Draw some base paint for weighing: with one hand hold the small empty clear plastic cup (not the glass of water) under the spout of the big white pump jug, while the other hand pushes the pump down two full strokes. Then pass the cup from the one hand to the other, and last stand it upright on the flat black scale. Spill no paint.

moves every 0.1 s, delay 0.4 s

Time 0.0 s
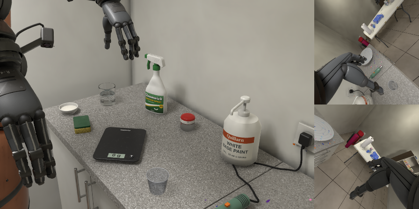C527 R458562340500600500559501419080t513490603i518589604m503590605r489590602e370518384 L476558442500600500441500580081t513510603i518411604m503411605r489410602e392499487

hold
R500502500 L500502500
R500509500e500509500 L500509500e500509500
R500518500e500518500 L500518500e500518500
R499525500e500522500 L500524500e500523500
R500525500e499521500 L500525500e500522500
R500522500e500521500 L499523500e500521500
R499518500e500521500 L499518500e499521500
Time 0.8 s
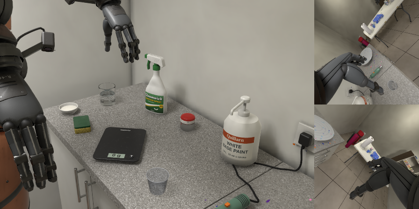C527 R458566340500600501559501419080t513490603i518589604m503590605r489590602e370521384 L476562442500600500441500580081t513510603i518411604m503411605r489410602e392503487

R499511500e500518500 L500510500e499518500
L500503501
hold
hold
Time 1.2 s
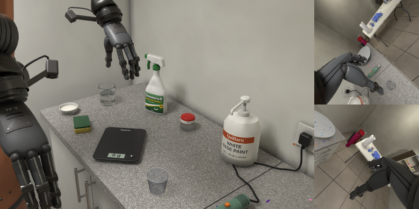C527 R458575340500600501559501419080t513490603i518589604m503590605r489590602e370528383 L476571442500600500441500580081t513510603i518411604m503411605r489410602e392510487

hold
R500500500
L501501501500498500500t500496501i500505501m500505500r500505500
L502502503499496500500
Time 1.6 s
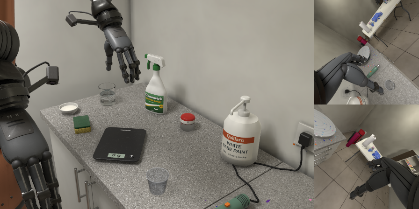C527 R458577340500600501559501419080t513490603i518589604m503590605r489590602e369533384 L476572442500600500441500580081t513510603i518411604m503411605r489410602e392515487

L505503505498492500500i500506501m500505500r500505500
L508504508497488500500t500495500i500504500m500505500r500505500
L511506511497485501500t500489502i500505501m500503500
L512507513496482501500t500497500i500501500m500503500
L513508513496481501500t500486501i500508501m500505500
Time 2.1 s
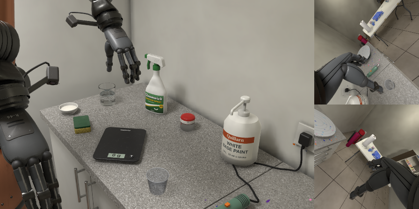C527 R458577340500600501559501419080t513490603i518589604m503590605r489590602e370533384 L477573443500600500438500579080t513507604i518415605m503414605r490414602e392514487

L513507514495481500500t500503499i500498499m500501500
L513508514495482500500t500504499i500498499
L513508514495482500500
L513508514494482500500
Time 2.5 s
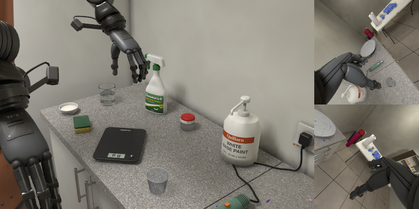C527 R458577340500600501559501419080t513490603i518589604m503590605r489590602e370533384 L482576448500600494421504561067t513500605i518420606m503419605r490419602e391514485

L513508515494482499500
L514508515494482499500
L514508515493482498500
L514509515493482498500
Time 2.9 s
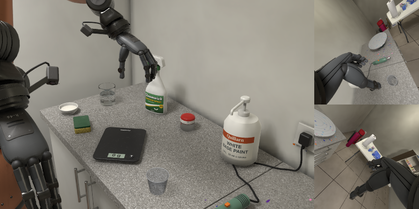C527 R458577340500600501559501419080t513490603i518589604m503590605r489590602e370533384 L487579453502599486407507537069t513501605i518420605m503420605r490419602e392513483

L514509516492482498500
L514509516492483498500
L514510516492483498500
L515510517492483497500
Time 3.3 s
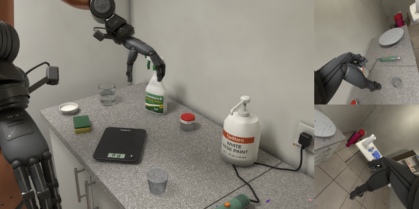C527 R458577340500600501559501419080t513490603i518589604m503590605r489590602e370533384 L494583460509597478401511510070t513502604i518420605m503420605r490419602e395513481

L515510517491483497500
L515510516490484496500
L515510517490484496500
L515510517490485495500
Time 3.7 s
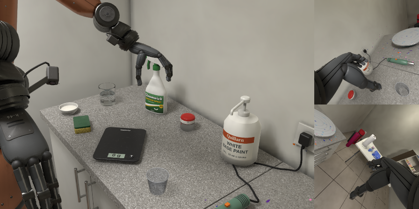C527 R458577340500600501559501419080t513490603i518589604m503590605r489590602e370533384 L500587466519593469402514483070t513502604i518420605m503420605r490419602e400513481

L516511518490485495500
L517512518490485494500
L518511519489485494500
L518511518489486493500
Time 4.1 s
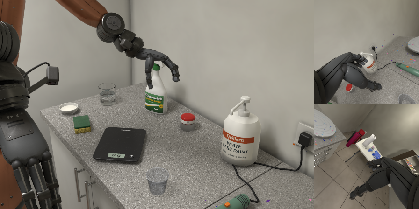C527 R458577340500600501559501419080t513490603i518589604m503590605r489590602e369533384 L507590472530588463409514461070t513502604i518420605m503420605r490419602e404515485

L517511519489488493500
L517511518489489493500
L517511519489489492500
L518512520488490491500
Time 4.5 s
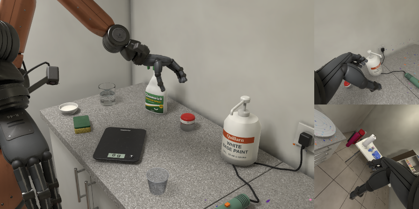C527 R458577340500600501559501419080t513490603i518589604m503590605r489590602e369533384 L515595480546578458421513440070t513502604i518420605m503420605r490419602e411519492

L520515522487491491500
L522516524487491490500
L523516524486493489500
L524517524486496488500
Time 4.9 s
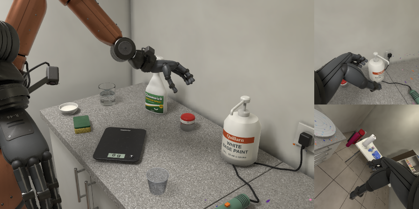C527 R458577340500600501559501419080t513490603i518589604m503590605r489590602e369533384 L523599488561565455434510426070t513502604i518420605m503420605r490419602e420524497

L526517526486499487500
L527516526486502487500
L528516525488506487500
L530515523490509487500
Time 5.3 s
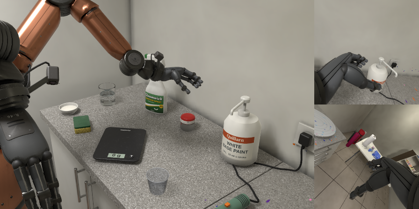C527 R458577340500600501559501419080t513490603i518589604m503590605r489590602e369533384 L533605497575546452445503417070t513502604i518420605m503420605r490419602e425541516

L534516514493511489500
L538516504496511491500
L535516494499507495500
L529514487500502498500e525531478
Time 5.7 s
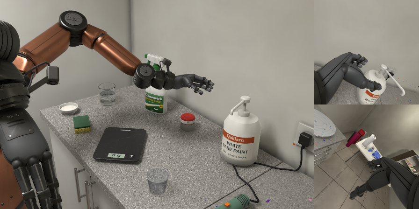C527 R458577340500600501559501419080t513490603i518589604m503590605r489590602e369533384 L544612508580521443442497418070t513502604i518420605m503420605r490419602e427572533

L521506486e522510483
L514503490500500499500e515503488
L507501495e508500494
Le503499498
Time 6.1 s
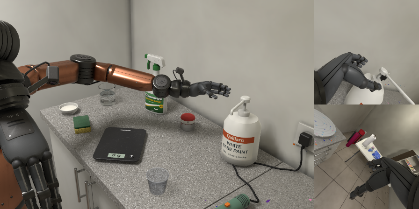C527 R459577340500600500559501419080t513490603i518589604m503590605r489590602e369533384 L559620510572508431431499427070t513502604i518420605m503420605r490419602e433607530

L500499500
hold
L500500499
L503500497
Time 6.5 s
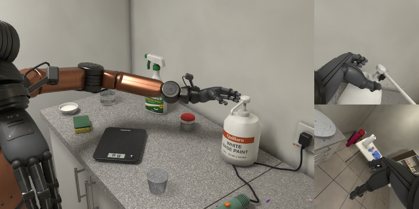C527 R458577340500600501559501419080t513490603i518589604m503590605r489590602e369533384 L566622506572507431431500428070t513502604i518420605m503420605r490419602e440610525

L507501493
L511502488
L515503484
L516503483
L516503483
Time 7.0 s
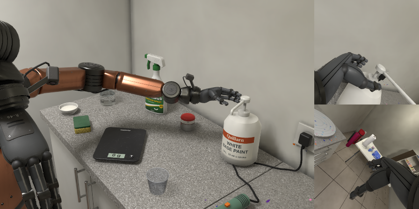C527 R458577340500600501559501419080t513490603i518589604m503590605r489590602e369533384 L567622505572507431431500428070t513502604i518420605m503420605r490419602e441609524

L514503485e514499485
L511502488e512497488
L508501492e507498491
L505500495e505501493
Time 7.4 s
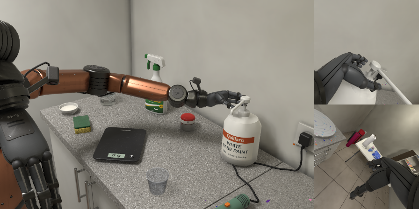C527 R458577340500600501559501419080t513490603i518589604m503590605r489590602e370533384 L572623499572507431431501428070t513502604i518420605m503420605r490419602e447610519

L502500498e502501497
Le501500499
hold
hold
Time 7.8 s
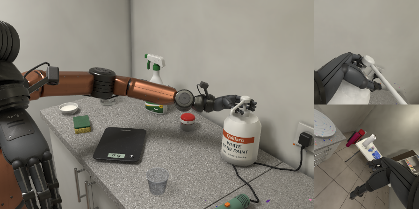C527 R458577340500600501559501419080t513490603i518589604m503590605r489590602e370533384 L577624494572507431431501428070t513502604i518420605m503420605r490419602e452610513

Li500506500m500506500
Li500517500m500514500
Li502511502m499510502
Li501517499m500516497
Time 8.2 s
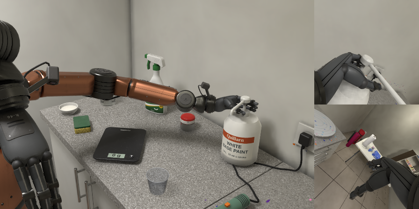C527 R458577340500600501559501419080t513490603i518589604m503590605r489590602e370533384 L578624493572507431431501428070t513502604i518420605m503420605r490419602e452611512

Li500517497m500516496
Li499517497m500516495
Li499516495m500514494
Li499515493m501513494
